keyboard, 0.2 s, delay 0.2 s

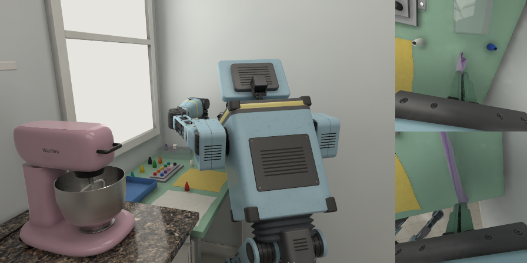R 194 463 1665, 0 100 0, 35 0 93, 3. L 21 463 1734, 0 100 0, 36 0 93, 3. Base. Camera 609, -1 24 97, 100 3 0

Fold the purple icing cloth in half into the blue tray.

R> r17 z3 L> r18 z3
